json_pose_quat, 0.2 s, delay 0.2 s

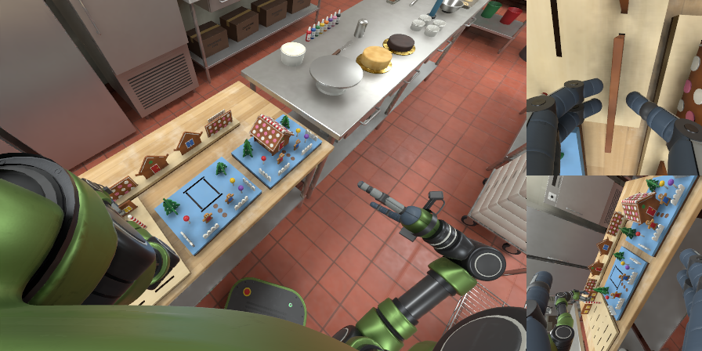R 417 -191 1247, 57 74 -36, 22 -56 -80, 126, tips 0 -75 146, 12 74 147, -12 74 147. L 275 685 921, -5 -7 -100, 53 84 -8, 24, tips 0 21 145, 12 -20 147, -12 -20 146. Base. Camera 97 19 1773, 50 13 -86, 26 -97 0
{"right": {"position": [0.417, -0.191, 1.247], "rotation": [0.466, -0.824, 0.047, -0.318], "gripper": 0.126, "thumb": [0.000, -0.075, 0.146], "index": [0.012, 0.074, 0.147], "middle": [-0.012, 0.074, 0.147]}, "left": {"position": [0.275, 0.685, 0.921], "rotation": [0.013, -0.279, -0.959, 0.040], "gripper": 0.024, "thumb": [0.000, 0.021, 0.145], "index": [0.012, -0.020, 0.147], "middle": [-0.012, -0.020, 0.146]}, "base": [0.000, 0.000, 0.000]}

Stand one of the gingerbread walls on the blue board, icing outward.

{"right": {"rotation": [0.467, -0.824, 0.047, -0.318]}, "left": {"position": [0.275, 0.686, 0.918], "rotation": [0.013, -0.279, -0.959, 0.039], "gripper": 0.016, "thumb": [0.000, 0.017, 0.145], "index": [0.012, -0.015, 0.147], "middle": [-0.012, -0.016, 0.146]}}
